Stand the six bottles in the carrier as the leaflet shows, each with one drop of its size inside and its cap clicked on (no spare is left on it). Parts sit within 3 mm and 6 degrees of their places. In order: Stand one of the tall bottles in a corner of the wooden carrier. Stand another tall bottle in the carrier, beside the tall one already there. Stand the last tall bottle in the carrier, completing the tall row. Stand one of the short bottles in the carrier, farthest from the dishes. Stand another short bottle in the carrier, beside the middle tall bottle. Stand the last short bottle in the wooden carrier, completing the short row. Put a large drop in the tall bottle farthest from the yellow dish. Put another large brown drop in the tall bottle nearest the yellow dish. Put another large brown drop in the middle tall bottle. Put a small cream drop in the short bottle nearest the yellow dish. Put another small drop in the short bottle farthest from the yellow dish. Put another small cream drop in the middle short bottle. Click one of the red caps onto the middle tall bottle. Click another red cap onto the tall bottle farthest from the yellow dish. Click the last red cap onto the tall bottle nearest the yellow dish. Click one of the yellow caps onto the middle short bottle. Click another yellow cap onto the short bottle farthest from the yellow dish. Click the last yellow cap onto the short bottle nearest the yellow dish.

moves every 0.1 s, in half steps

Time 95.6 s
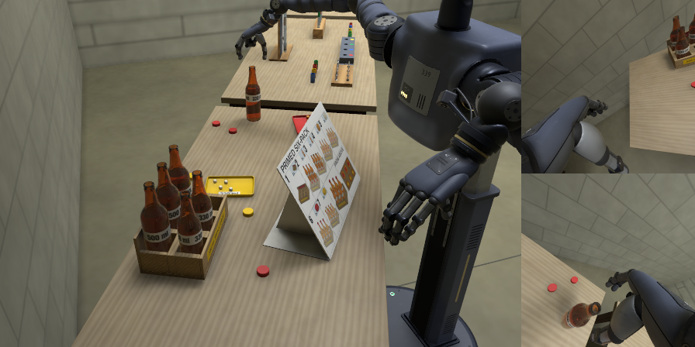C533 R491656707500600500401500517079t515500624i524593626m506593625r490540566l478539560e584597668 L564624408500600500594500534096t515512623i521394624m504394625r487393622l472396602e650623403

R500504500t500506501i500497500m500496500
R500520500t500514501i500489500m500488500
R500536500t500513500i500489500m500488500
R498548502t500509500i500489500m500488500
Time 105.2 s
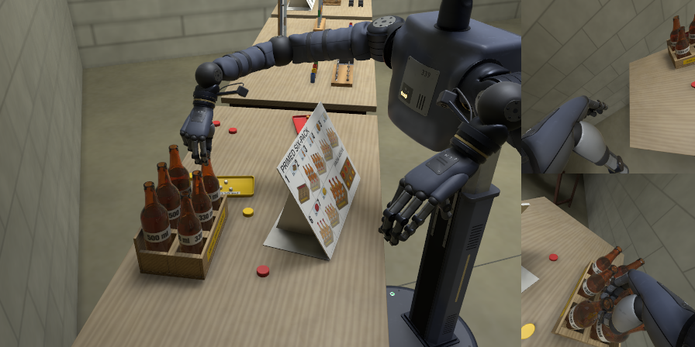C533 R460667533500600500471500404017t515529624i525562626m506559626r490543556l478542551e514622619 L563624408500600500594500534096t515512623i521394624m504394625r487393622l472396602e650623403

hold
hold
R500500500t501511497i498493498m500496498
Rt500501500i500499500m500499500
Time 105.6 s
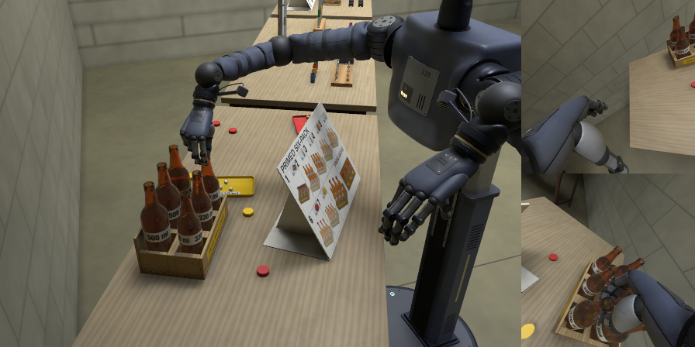C533 R460667533500600500471500404018t515528624i524562626m506560626r490543556l478542551e514622619 L564624408500600500594500534096t515512623i521394624m504394625r487393622l472396602e650623403

Rt500499500i500501500m500502500
R502498500t500498500i500503500m500503500
R500492500t500497500i500504500m500504500
R500484502t500493500i500508500m500510500r500499502l500499501
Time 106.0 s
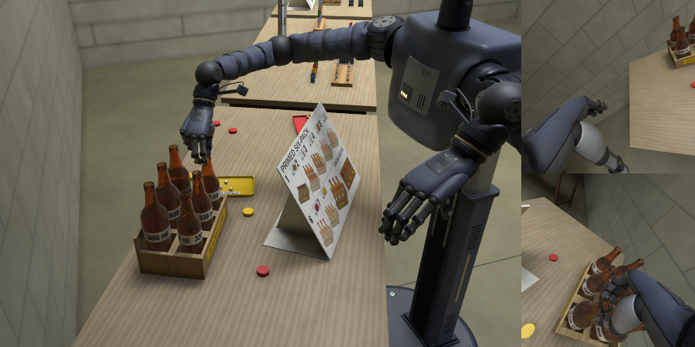C533 R460666533500600500471500404026t515524625i525566626m506564626r490543556l478542551e514622619 L564624408500600500594500534096t515512623i521394624m504394625r487393622l472396602e650623403

R507470507t500489500i500511500m500513500r501497503l501498505
R518456514t500490499r500498506l500499504
R537446530t500498500i499504500r500499504l501498504
R554444548t500503500l501499504
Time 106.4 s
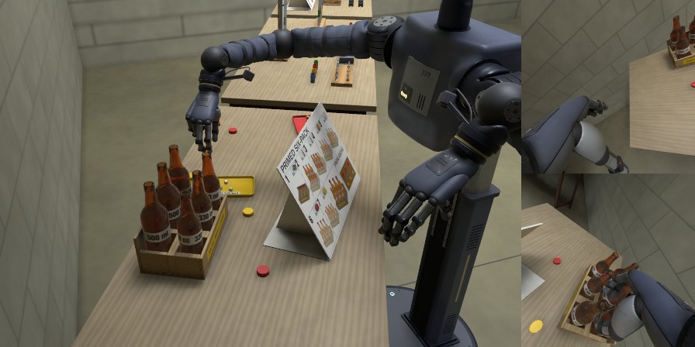C533 R466656538499600500471500404046t515515624i524575626m506575626r490540561l479539556e516618624 L563624408500600500594500534096t515512623i521394624m504394625r487393622l472396602e650623403

R569448563r500500502l501500504
R581452573r500500502e552468584
R586460579r500500502
R586468581r500500502l500500501
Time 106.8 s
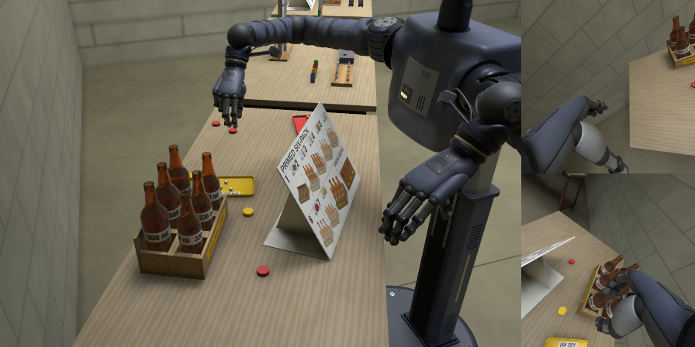C533 R484646554499600500471499404043t515518624i524575626m506576626r490540564l479539559e528612642 L564624408500600500594500534096t515512623i521394624m504394625r487393622l472396602e650623403

R583478584r500500502
R582486590r500500502
R583492592
R583492592
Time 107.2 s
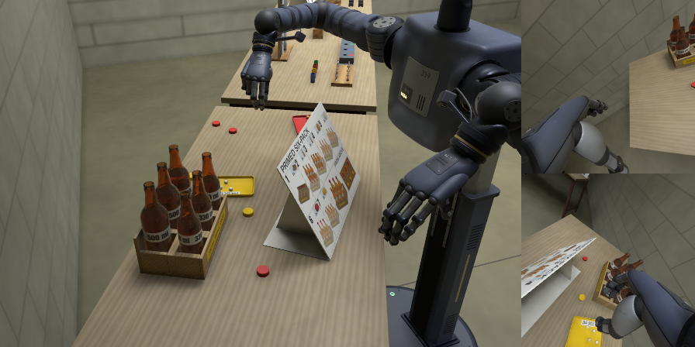C533 R502643574499600500471500404043t515518624i524575626m506576626r490540566l479539560e550605659 L563624408500600500594500534096t515512623i521394624m504394625r487393622l472396602e650623403

R581494592
R581494592
R581494592
R581494592500498498500e646470507
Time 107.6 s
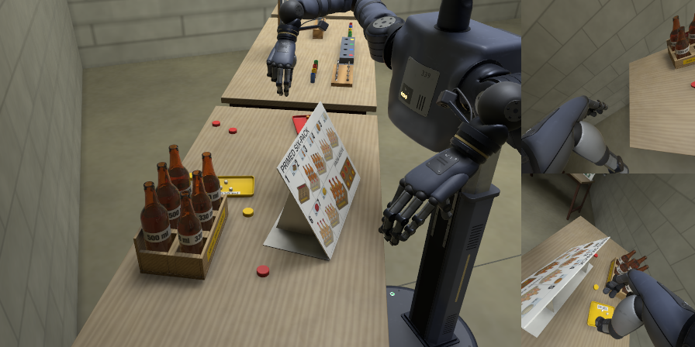C533 R520641594499600500471500404043t515518624i524575626m506576626r490540566l479539560e582594668 L564624408500600500594500534096t515512623i521394624m504394625r487393622l472396602e650623403

R581494592e646486495
R581496594e640498481
R573504594
R565518593
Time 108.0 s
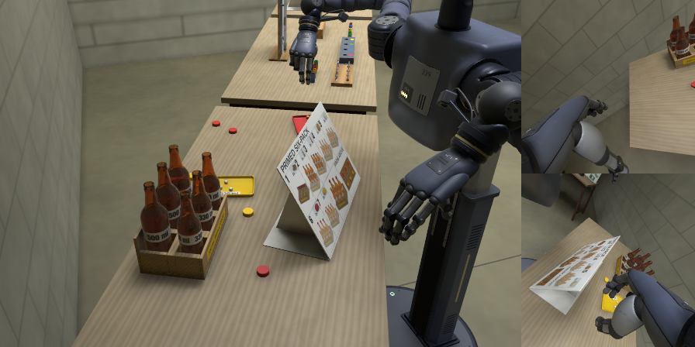C533 R537641614499600500471500404043t515518624i524575626m506576626r490540566l479539560e613593664 L564624408500600500594500534096t515512623i521394624m504394625r487393622l472396602e650623403

R551538592
R537556591
R527572591
R521580590
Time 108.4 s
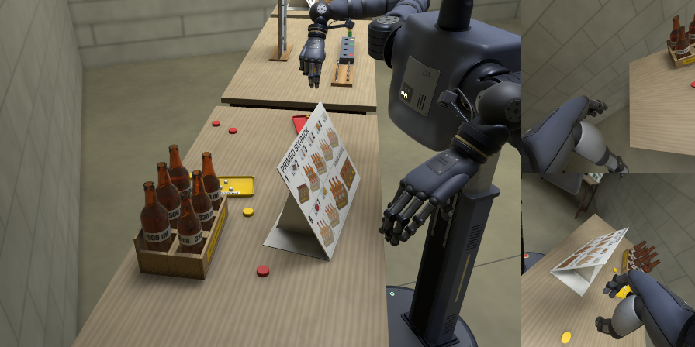C533 R545655634499600500472499404043t515518624i524575626m506576626r490540566l479539560e626597659 L564624408500600500594500534096t515512623i521394624m504394625r487393622l472396602e650623403

R521584590
R521582590
R521582588
R521582588
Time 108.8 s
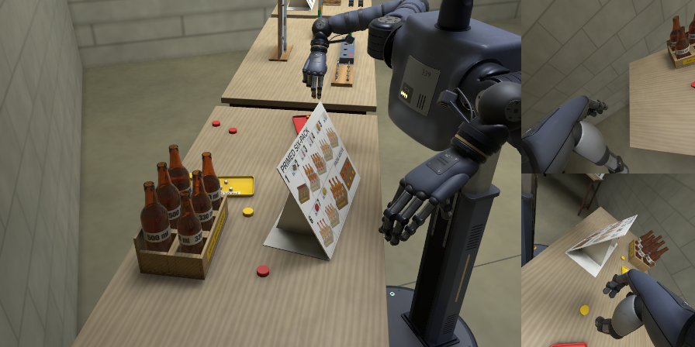C533 R550673654500600499472499404043t515518624i524575626m506576626r490540566l479539560e626602659 L564624408500600500594500534096t515512623i521394624m504394625r487393622l472396602e650623403

R521582588
R519582586
R519584579
R516586571
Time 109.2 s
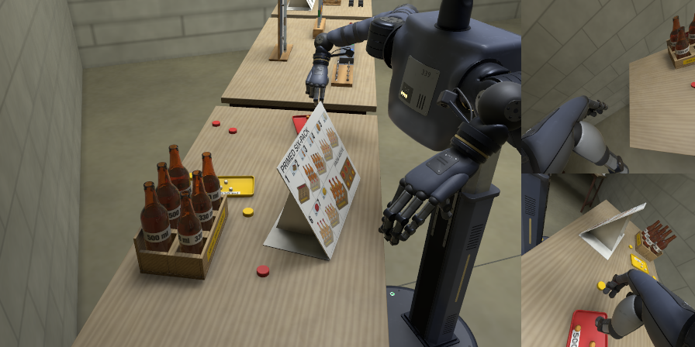C533 R555692672500600499472499404043t515518624i524575626m506576626r490540566l479539560e620611662 L564624408500600500594500534096t515512623i521394624m504394625r487393622l472396602e650623403

R510584551
R506576530
R503556515
R501536504
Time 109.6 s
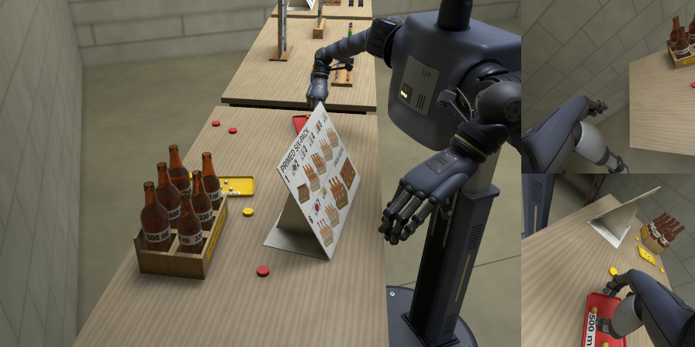C533 R556707679500600500472500404043t515518624i524575626m506576626r490540566l479539560e613620663 L563624408500600500594500534096t515512623i521394624m504394625r487393622l472396602e650623403

R500518500
R500504498
R500498500500500500500
hold
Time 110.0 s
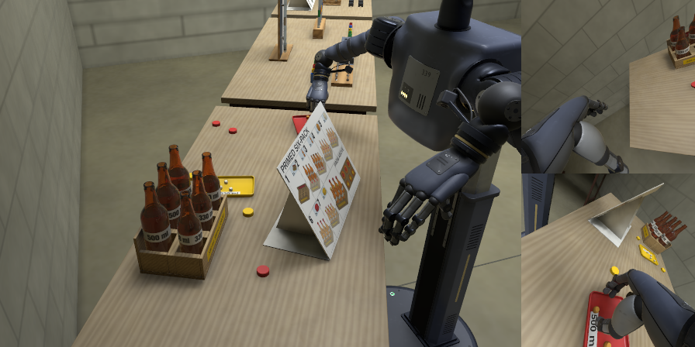C533 R556709679500600500472500404043t515518624i524575626m506576626r490540566l479539560e613621663 L564624408500600500594500534096t515512623i521394624m504394625r487393622l472396602e650623403

R500500500
hold
hold
R500500500
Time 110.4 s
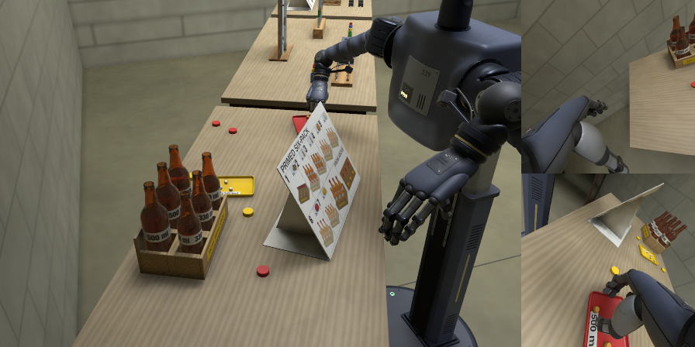C533 R556709679500600500472500404043t515518624i524575626m506576626r490540566l479539560e613621663 L564624408500600500594500534096t515512623i521394624m504394625r487393622l472396602e650623403

R500502500
hold
hold
hold
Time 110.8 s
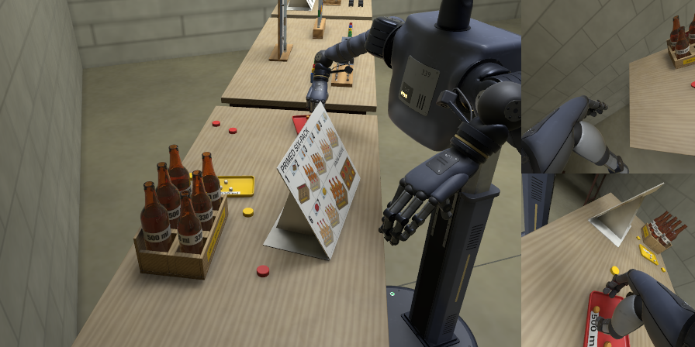C533 R556709679500600500472500404043t515518624i524575626m506576626r490540566l479539560e613621663 L564624408500600500594500534096t515512623i521394624m504394625r487393622l472396602e650623403

R498506500t500508500i500490500m500491500
R498512500t500504499i500496499m500497499
R498520502t501519496i499490498m499490497r500500498l500500498
R496526501t500503500i500495500m500494500r499500500l500499500
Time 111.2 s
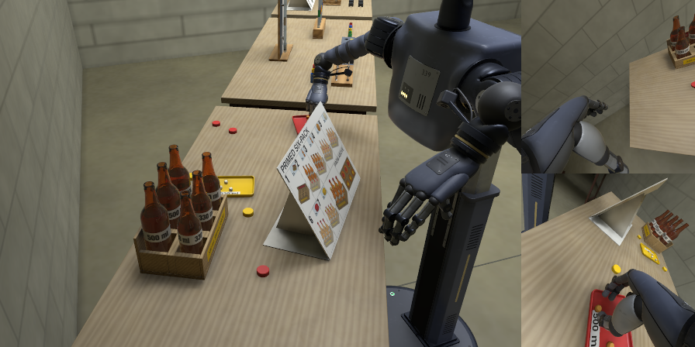C533 R556712679500600500472500404027t515527623i523568625m506569624r490540566l479539559e611623663 L564624408500600500594500534096t515512623i521394624m504394625r487393622l472396602e650623403

R496526501t500500501i500497501m500497501r500500501
R498524500t499498502i501499501m500498501r500500501l500500501
R500522500t501509498i500495498m500495498r500500499l500501499
R500520500t502525492i498486496m499487495r500500497l501501498
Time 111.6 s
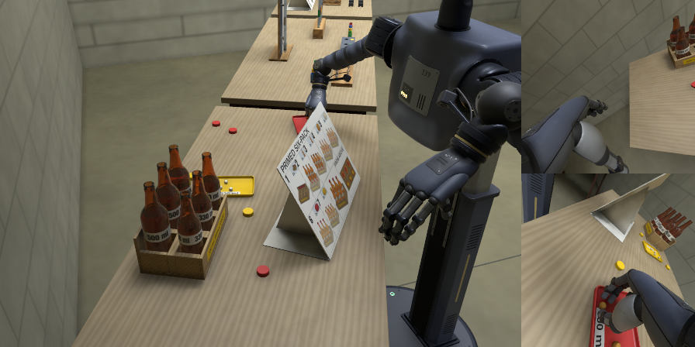C533 R555718679500600500472500404012t516534623i523561624m506561624r490540565l478539559e609627663 L564624408500600500594500534096t515512623i521394624m504394625r487393622l472396602e650623403

R500516500t500499500i500501500m500501500r500500501l501500500
R500512500r500500501
Rt499488504i501507502m501506503
Rt499494502
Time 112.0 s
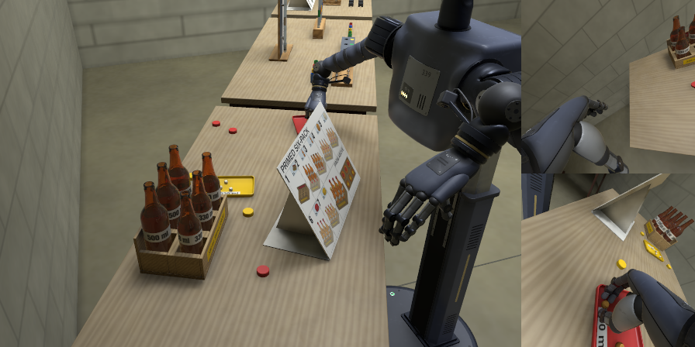C533 R555719679500600500472500404018t516532624i524563625m506564625r490540566l479539559e608629662 L564624408500600500594500534096t515512623i521394624m504394625r487393622l472396602e650623403

Rt499496501
Rm500499500
Rm500500499
Rt499504501i500495500m500494500
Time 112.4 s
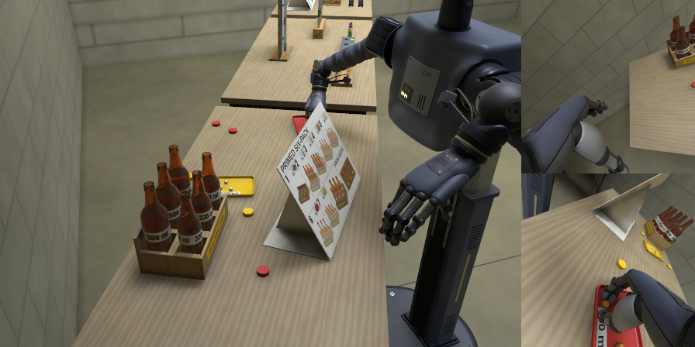C533 R555719679500600500472500404019t515530624i524564626m506564625r490540566l479539559e608628662 L564624408500600500594500534096t515512623i521394624m504394625r487393622l472396602e650623403

R502502502t500504500m500495500
Rt500505500i500494500m500495500
Rt500505498i500497499m500498499
Rt501509498i499496499m500497499r500501498l500500499
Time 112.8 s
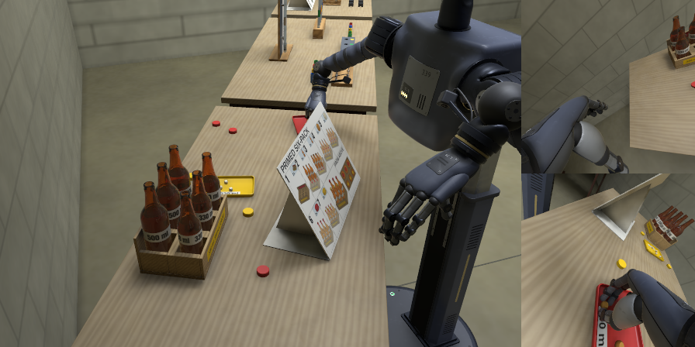C533 R555719679500600500472500404010t515534624i524558625m506558625r490540566l479539559e608628662 L564624408500600500594500534096t515512623i521394624m504394625r487393622l472396602e650623403

R500502498t501513496i499495498m500495498r500500497l500500497
Ri499494498r500500497
Rr500500497l501501497
Rm499495498r500500497
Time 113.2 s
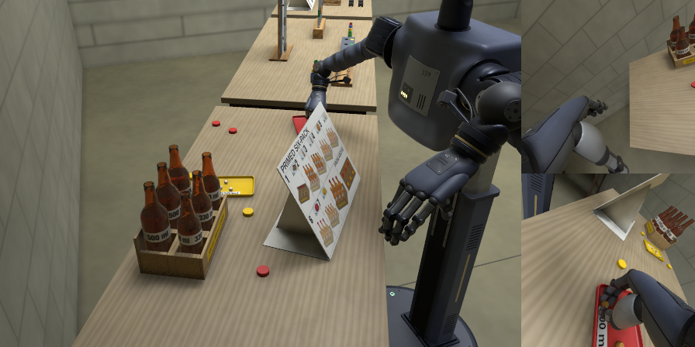C533 R555719679500600500472500404007t515536624i524558625m507558625r490540562l479540556e608628662 L564624408500600500594500534096t515512623i521394624m504394625r487393622l472396602e650623403

Rr500500497l501501498
R500498500r500500497l500500498
R500492500
R498480498r500501497l500500498
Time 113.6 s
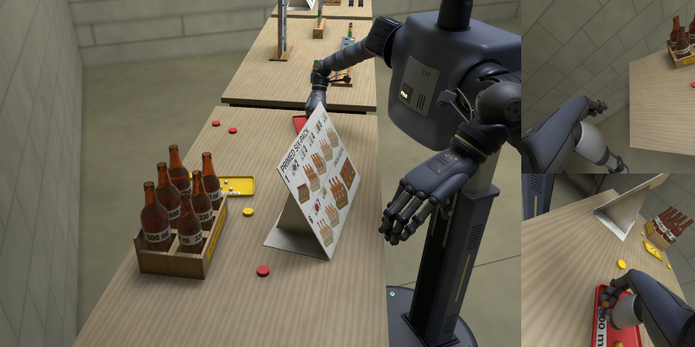C533 R555718679500600500472500404007t515536624i524558625m506558625r490540559l479540553e608628662 L564624408500600500594500534096t515512623i521394624m504394625r487393622l472396602e650623403

R495464493
R489452484500502500500
R475446462500506500500r500501499l500501499
R459444441500510500500
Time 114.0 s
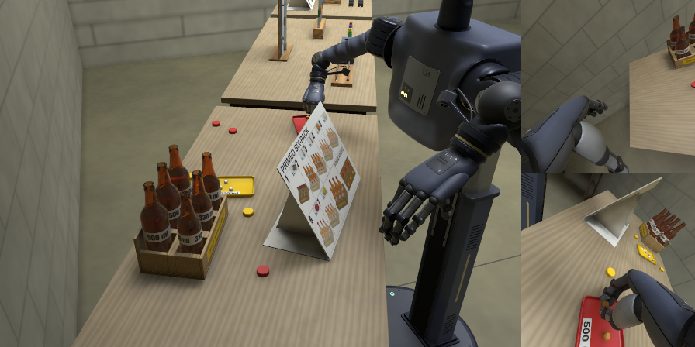C533 R551707673500600500469500405007t515536624i524558625m506558625r490541556l478541552e613622663 L564624408500600500594500534096t515512623i521394624m504394625r487393622l472396602e650623403

R444448423500514500500
R436452412500516500500r499502499l500501499
R433454407498516500500
R433454407498516502500
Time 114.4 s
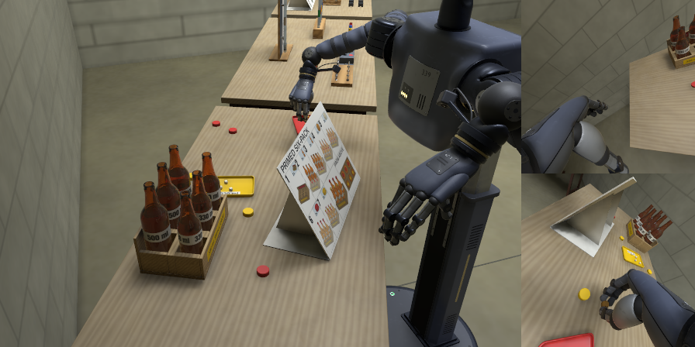C533 R537697653501600500458501409007t515536624i524558625m506558625r490543556l478542551e614616664 L564624408500600500594500534096t515512623i521394624m504394625r487393622l472396602e650623403

R433454407500516502500
R433454405500516500500
R433454405498516500500
R433454407498518500500
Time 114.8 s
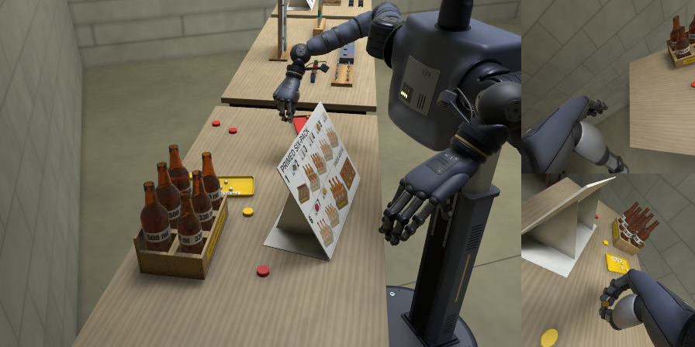C533 R522686632501600500447501415007t515536624i524558625m506558625r490543556l478542551e605610667 L564624408500600500594500534096t515512623i521394624m504394625r487393622l472396602e650623403

R433454407500518500500
R433454405500516502500e425486507
R433454405500516502500e420494504
R431454407498516502500
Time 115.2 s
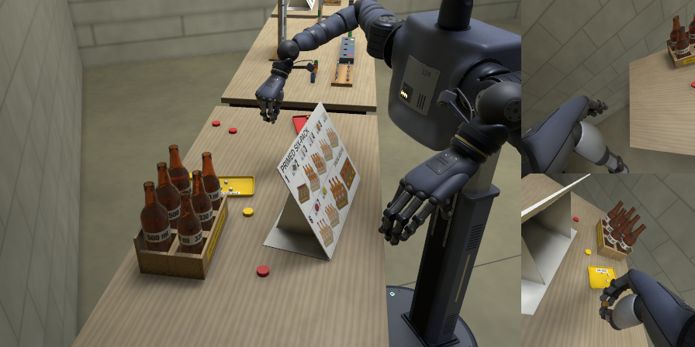C533 R506676611500600501437500422007t515536624i524558625m506558625r490543555l478542551e588606669 L564624408500600500594500534096t515512623i521394624m504394625r487393622l472396602e650623403

R433456405498516500500
R433456405500518500500
R433456405500518500500
R433456405500518500500
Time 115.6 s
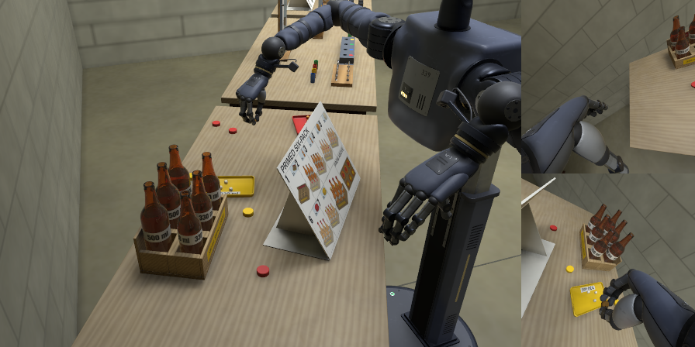C533 R491666590500600500428501431007t515536624i524558625m506558625r490543556l478542551e565605665 L564624408500600500594500534096t515512623i521394624m504394625r487393622l472396602e650623403

R433456405500518500500
R433456405500516502500
R433456405500516502500e399484437
R433458405500516500500e401478427
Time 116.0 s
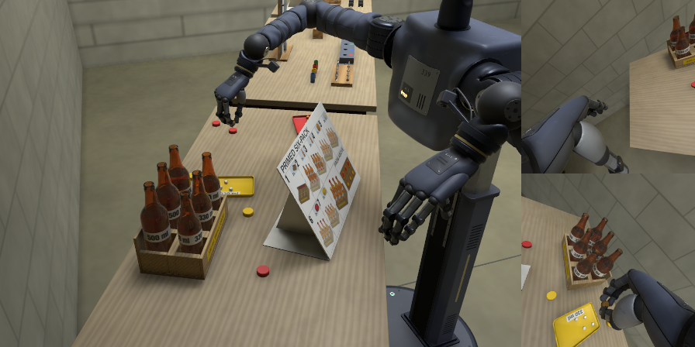C533 R476656568500600500420500441007t515536624i524558625m506558625r490543555l478542551e540603653 L564624408500600500594500534096t515512623i521394624m504394625r487393622l472396602e650623403

R433460405500516500500e408476420
R434462403500518502500
R435470399500518502500
R437482398500516500500
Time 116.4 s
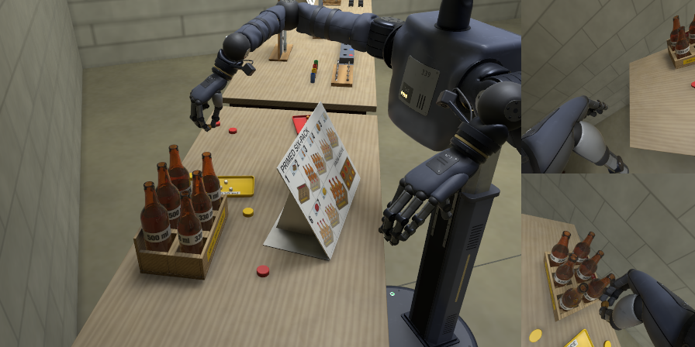C533 R461649546501600500412501452007t515536624i524558625m506558625r490543555l478542551e521598633 L564624408500600500594500534096t515512623i521394624m504394625r487393622l472396602e650623403

R439492396500516500500e439490390
R438496394500516502500e448492383
R438498392500516502500e458492375
R440500392500516502500t500509497m500494497
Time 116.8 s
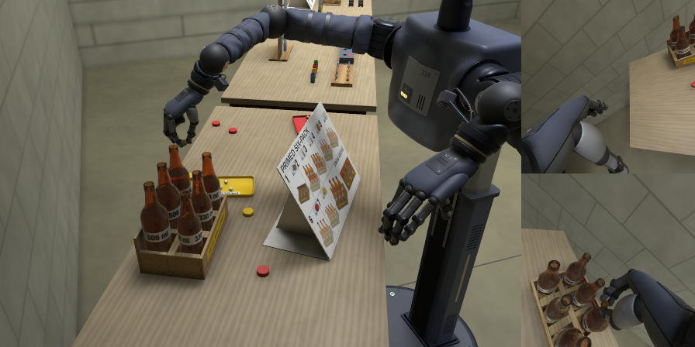C533 R447648522501600500407501463007t515536624i524558625m506557625r490543555l478542551e509596607 L564624408500600500594500534096t515512623i521394624m504394625r487393622l472396602e650623403

R438500394500516502500
R439500396500516502500
R445500407500514502500
R456502424500510502500
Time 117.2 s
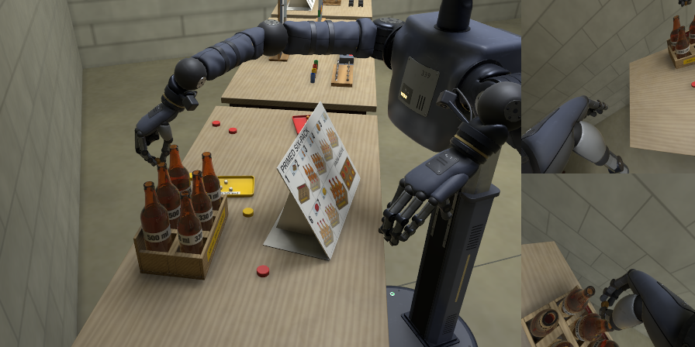C533 R435648500501600500404501473007t515536624i524557625m506557624r490543555l478542551e506598575 L563624408500600500594500534096t515512623i521394624m504394625r487393622l472396602e650623403

R469500449500508502500
R481500474
R489502494
R496502501
